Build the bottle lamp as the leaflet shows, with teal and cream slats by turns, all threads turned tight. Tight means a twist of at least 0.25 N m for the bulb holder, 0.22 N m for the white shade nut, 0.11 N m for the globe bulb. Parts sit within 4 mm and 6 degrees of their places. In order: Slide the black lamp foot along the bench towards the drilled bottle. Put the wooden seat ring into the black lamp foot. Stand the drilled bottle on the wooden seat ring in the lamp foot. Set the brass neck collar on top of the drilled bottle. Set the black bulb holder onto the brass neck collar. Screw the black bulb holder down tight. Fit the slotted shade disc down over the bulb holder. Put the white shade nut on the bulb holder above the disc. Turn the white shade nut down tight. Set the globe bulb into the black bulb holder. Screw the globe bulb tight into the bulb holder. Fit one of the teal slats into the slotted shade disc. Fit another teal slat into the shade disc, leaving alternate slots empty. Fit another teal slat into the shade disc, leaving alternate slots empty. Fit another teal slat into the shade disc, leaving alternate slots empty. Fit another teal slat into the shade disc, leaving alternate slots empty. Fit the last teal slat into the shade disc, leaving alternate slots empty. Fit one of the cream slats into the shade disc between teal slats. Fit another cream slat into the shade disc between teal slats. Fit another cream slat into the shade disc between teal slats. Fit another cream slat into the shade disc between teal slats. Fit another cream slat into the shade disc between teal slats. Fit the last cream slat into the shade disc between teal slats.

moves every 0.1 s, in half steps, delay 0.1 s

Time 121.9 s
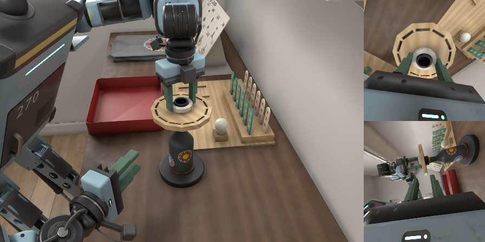C537 R477618369548500588500600500030e385598285 L502615415501600499586500551057e490570491

L502500501501500498510
hold
hold
hold
L499500498500492500500
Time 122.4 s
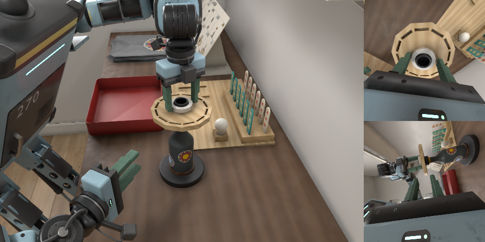C537 R477618369548500588500600500030e385598285 L502615415502600499586499551067e490570491

L500500500500454500500e499492502
L500500500498414501500
L500500500498394501500
L500500500499390502500e498488501
L500500500499392502500
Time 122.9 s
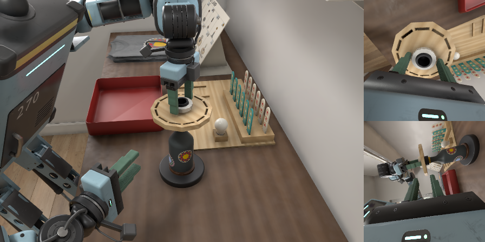C537 R477617369548500588500600500030e385598285 L502615415502600499539500592067e489569491

L500500500500392500500
L500500500500392500500e499488498
L500500500498390501500
L500500500498392501500e497488503
L500502500498390501500
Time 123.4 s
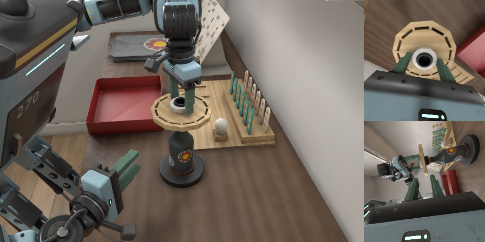C537 R477617369548500588500600500030e385598285 L502615415502600499442502582067e489566491

L500500500498392501500e498488499
L500500500499392502500
L500498500498392501500e496482499
L500500500500390500500
L500500500498390501500
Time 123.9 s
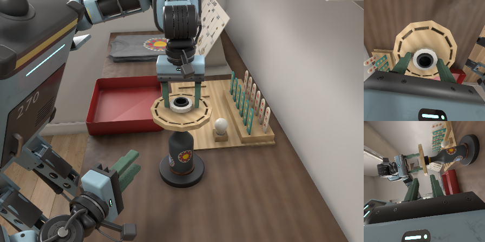C537 R477618369548500588500600500030e385598285 L502615415502600499400502495067e488563491

L500500500498392501500e496484499
L500500500499392502500
L500500500499390502500
L500500500498392501500e495482497
L498500501500392500500
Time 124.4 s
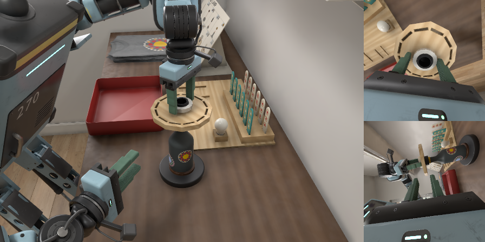C537 R477618369548500588500600500030e385598285 L502615415502600499452500412067e487559491

L498500501498390501500
L500502500498392501500e494482500
L500500500498392501500
L499498498500398500500
L500500500500436500500
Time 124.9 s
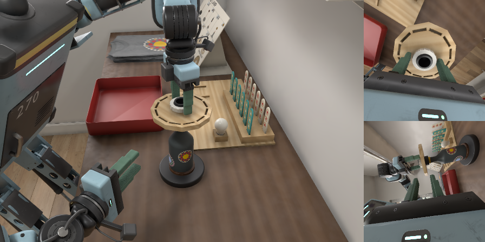C537 R477618369548500588500600500030e385598285 L502615415502600499548499412067e485554490

L502500499500476500500
hold
hold
L500500500500500500485
Le498496501
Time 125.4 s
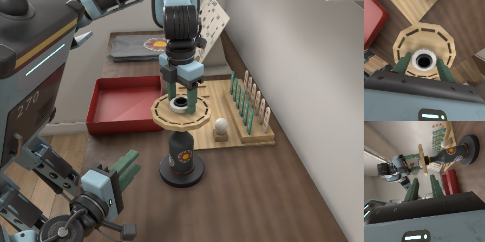C537 R477618369548500588500600500030e385598285 L502615415502600500564499424061e485553490

hold
L500500500
L500500500500508500500
L500500500500546500500
L500500500500588500500e503510505
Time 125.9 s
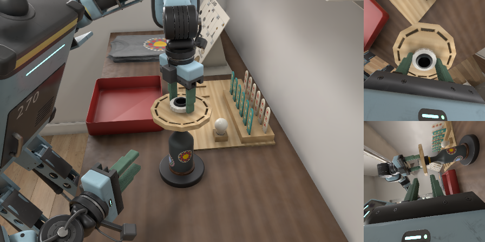C537 R477618369548500588500600500030e385598285 L502615415502600500553499415057e485554490

L500500500500606500500
L500500500502610499500
L500500500502610499500e506518500
L501500502502610499500
L501500502502610499500
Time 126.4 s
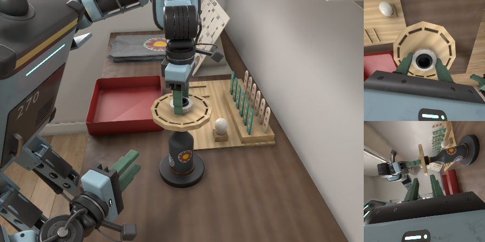C537 R477617369548500588500600500030e385598285 L502615414502600499466500406057e487557490

L501500502501612498500e504514501
L501500502501610498500
L501500504503610497500
L501500504503610497500e502508499
L501500504503610497500
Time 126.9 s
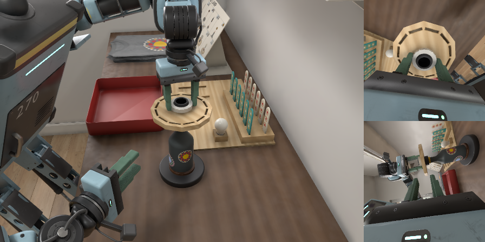C537 R477618369548500588500600500030e385598285 L502615414501600499402501481057e488562491

L501500504503610497500
L503500503501610498500e502512501
L503500503501610498500
L503500503501610496500e501506504
L503500503501610496500
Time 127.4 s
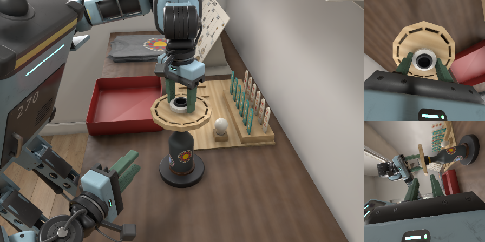C537 R477618369548500588500600500030e385598285 L502615414501600500433501574057e489566490

L505500503501610498500
L505500503499610498500e501506504
L505500503499610498500
L504500501501610498500
L504500501501610498500e501506498
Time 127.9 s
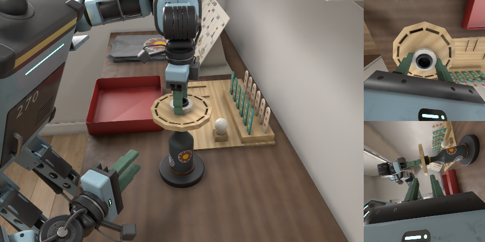C537 R477617369548500588500600500030e385598285 L502615415501600500529500596057e489568491

L504500501501610498500
L504500501501600498500
L504500501501564498500
hold
L504498499499504498500
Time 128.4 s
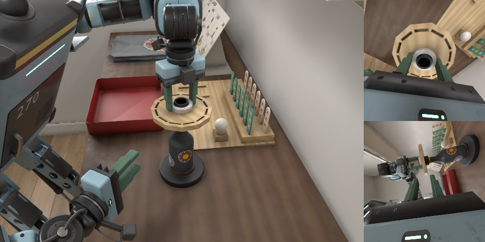C537 R477617369548500588500600500030e385598285 L502615415501600499589500546057e490571490

hold
hold
L500500500500500500500
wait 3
L500500500500500500510
L500500500500500500509
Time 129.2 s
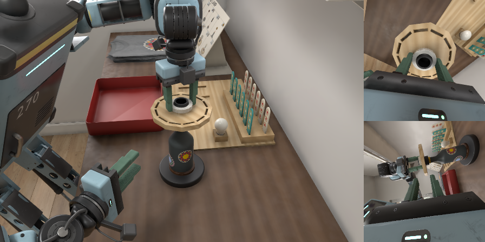C537 R477618369548500588500600500030e385598285 L502615415501600499589500545061e490571490

hold
hold
L500500500500496500500
L502500499499464498500e496474501
L502500499499422498500
L500498500500398500500e496476501
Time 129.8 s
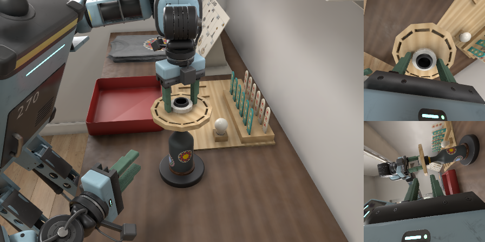C537 R477617369548500588500600500030e385598285 L502615415502600499579499561066e489568491

L500500500500390500500
L502498499498390501500
L500500500498390501500e497488503
L500502500498390501500
L500500500498390501500
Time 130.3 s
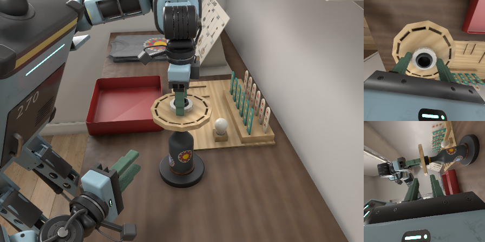C537 R477618369548500588500600500030e385598285 L502615415502600499500501600066e489565491

L500500500498388501500
L500500500500388500500
L498500501501390502500
L500500500499390502500e496486501
L500500500498390501500
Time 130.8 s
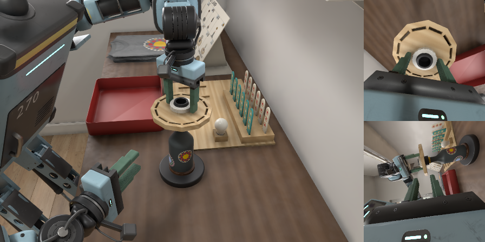C537 R477618369548500588500600500030e385598285 L502615415502600500409502542066e488562491

L500500500498388501500e495480497
L498500501498388501500
L500500500498390501500
L500500500498390501500e495484497
L500500500500390500500
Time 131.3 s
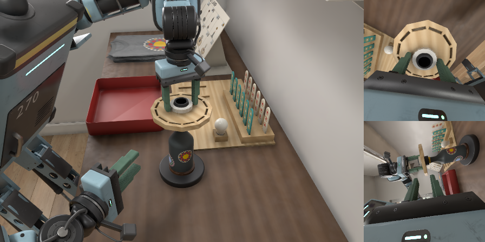C537 R477618369548500588500600500030e385598285 L502615415502600499412501452066e487559491

L500500500498390501500e493480498
L500500500498390501500
L500500500498390501500
L500500500499388502500e491476496
L500500500499388502500
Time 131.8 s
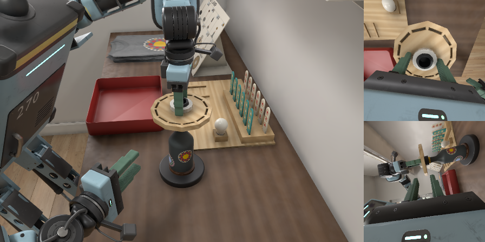C537 R477618369548500588500600500030e385598285 L502615415502600500496500400066e485554490

R500500500 L500498500498392501500
L500500500500422500500
L500500500500466500500
L500500500
hold
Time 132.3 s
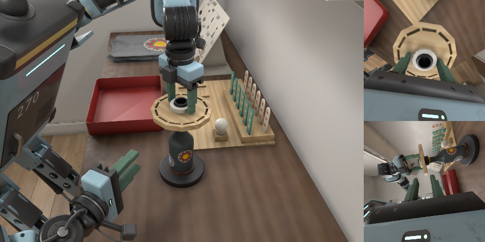C537 R477618369548500588500600500030e385598285 L502615415502600500567499425066e484550489

hold
L500500500500500500486
hold
hold
hold
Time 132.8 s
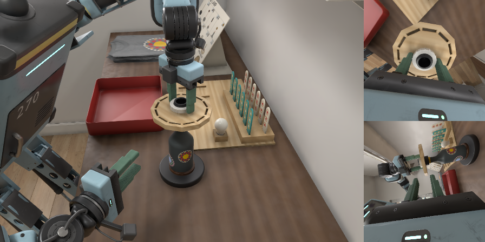C537 R477618369548500588500600500030e385598285 L502615415502600500567499425057e484550489

L500500500500502500500
L500500500500534500500
L500500500500578500500e505512503
L500500500502604499500
L498500501502610499500
L499500502502610499500e507518504
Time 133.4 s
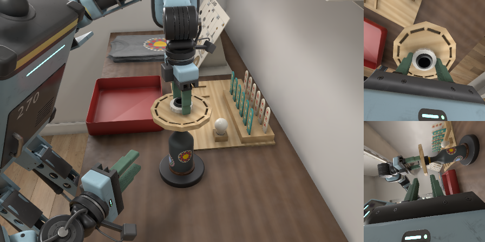C537 R477618369548500588500600500030e385598285 L502615415502600499515499401057e485554490

L499500502502612499500
L499500502502610499500e505514503
L499500502502610499500
L499500502504610499500
L501500502503612497500e504516501
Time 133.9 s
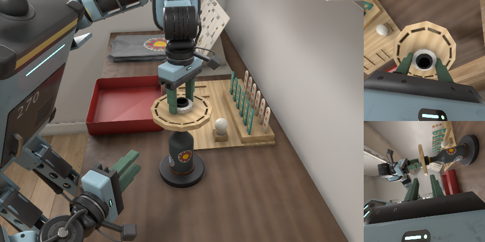C537 R477618369548500588500600500030e385598285 L502615414501600498423500436057e487559491

L501500502503610497500
L501500504503610497500e503510497
L501500504503610497500
L501500504501612498500e503510497
L501500504501610498500
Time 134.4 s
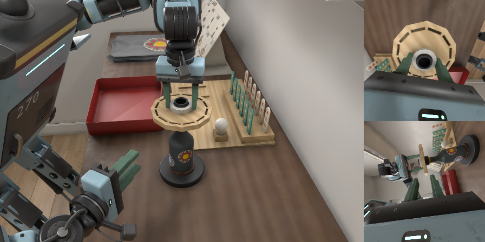C537 R477617369548500588500600500030e385598285 L502615414501600499406501534057e488563491

L503500503501610498500
L503500503501610498500e501506498
L502500501501610498500
L502500501501612498500
L502500501501610498500e502510501
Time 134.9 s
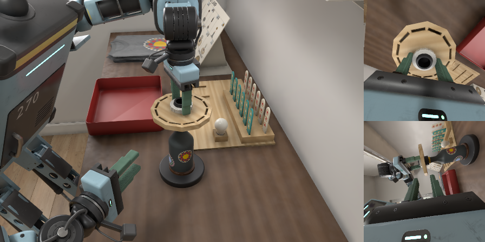C537 R477618369548500588500600500030e385598285 L502615415501600500481501598057e489567491

L502500501501610498500
L502500501501610498500e501508504
L502500501501610498500
L502500501502608499500e501508498
L502500501502578499500
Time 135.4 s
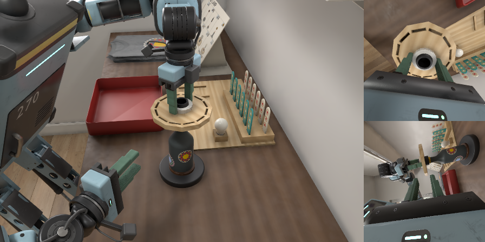C537 R477617369548500588500600500030e385598285 L502616415502600499574500567057e489569491

L502500501501534498500
hold
hold
L502500499502500499510
hold
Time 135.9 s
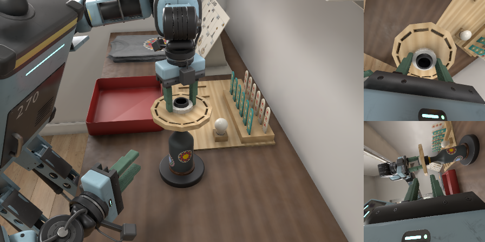C537 R477618369548500588500600500030e385598285 L502616415501600499589499546057e490570491

hold
L502500501499498498500
hold
hold
hold
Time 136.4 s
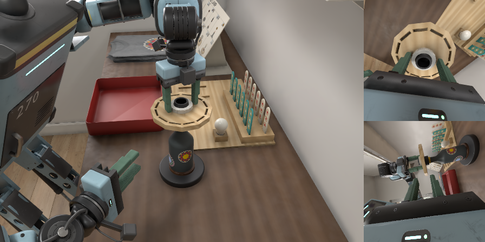C537 R477618369548500588500600500030e385598285 L502616415502600499589499546067e490570491

hold
L499500498500488500500
L499500498500448500500
L500500500500414500500e498488501
L498500501498400501500
L498498501498396501500
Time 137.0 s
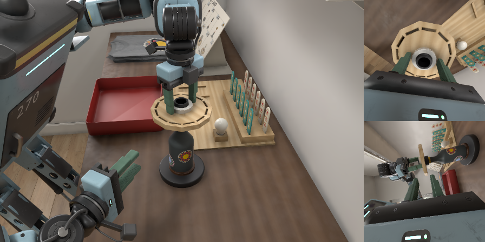C537 R477618369548500588500600500030e385599285 L502616415502600500560499580067e489568491

L500498500498396501500e498488501
L500500500500396500500
L500500500498398501500e496484499
L500502500499398502500
L500500500499396502500
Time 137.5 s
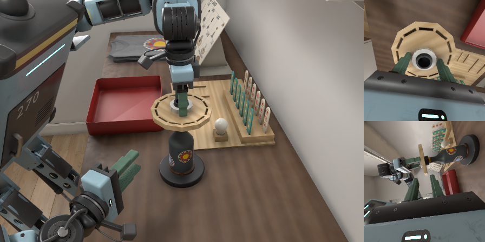C537 R477618369548500588500600500030e385598285 L502616415502600499478501598067e489566491

L500500500498396501500e498488499
L500500500500398500500
L500500500500398500500
L500500500498398501500e496486501
L500500500498398501500
